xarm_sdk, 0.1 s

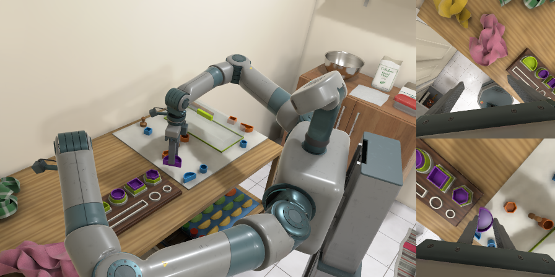R 541 -172 84, 0 0 -100, 20 -98 0, 43. L 553 368 226, -1 0 -100, 48 -88 0, 128. Base. Camera 86 917 1023, 23 -78 -58, -93 -36 11
right.set_servo_cartesian([540.9, -172.3, 84.5, -179.9, 0.0, 11.3])
right.set_gripper_position(284)
left.set_servo_cartesian([552.8, 368.0, 226.3, -179.9, 0.3, 28.5])
left.set_gripper_position(850)
base.move(0.0, 0.0, 0.0)

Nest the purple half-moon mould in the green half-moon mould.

right.set_servo_cartesian([562.9, -115.3, 103.5, -179.9, 0.0, 21.3])
right.set_gripper_position(218)
left.set_servo_cartesian([553.3, 368.8, 225.8, -179.9, 0.4, 28.5])
base.move(0.1, 0.0, 0.0)
